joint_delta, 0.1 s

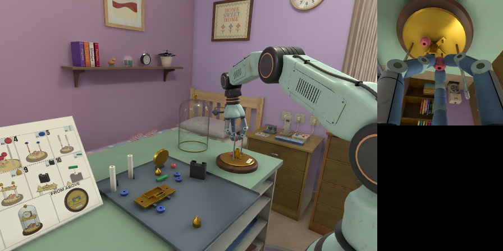R joints 33 60 44 -4 79 74, 534 -376 972, -18 -2 -98, -26 -96 7, 16, tips 0 -16 146, 13 8 145, -14 8 146. Torso joints 316. Base. Camera 11 486 1298, 66 -70 -27, -72 -69 3

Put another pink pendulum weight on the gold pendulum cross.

R500513499498489518485t500507497i491495495m510494495 B500500500
